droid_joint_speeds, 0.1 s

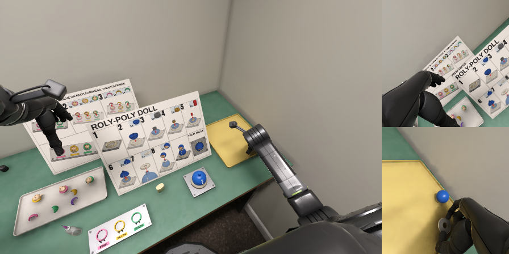R joints 4 29 -2 99 -5 -85 65, 416 -442 21, 0 0 -100, 49 -87 0, 17, tips 18 24 107, 18 68 108, 6 44 65, -10 41 58, -21 40 53. L joints 87 54 -72 124 -117 90 -114, 440 195 342, 0 0 -100, -100 0 0, 96, tips 15 12 123, 21 -106 124, 4 -106 125, -13 -107 122, -28 -104 102. Torso joints 383. Base. Camera 67 -26 674, 64 -21 -74, -32 -95 0

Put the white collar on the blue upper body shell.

[-0.07, -0.11, -0.19, 0.58, -0.07, -0.38, -0.12, 0.98, 0.000, 0.000, 0.000, 0.000, 0.000, 0.000, 0.000, 0.010, -0.008, 0.000, 0.000, 0.000, -0.009, 0.003, -0.013, 0.00, 0.00, 0.00, 0.00, 0.00, 0.00, 0.00, 0.00, 0.000, 0.000, 0.000, 0.000, 0.000, 0.000, 0.000, 0.000, 0.000, 0.000, 0.000, 0.000, 0.000, 0.000, 0.000, 0.000, 0.000, 0.000, 0.00]
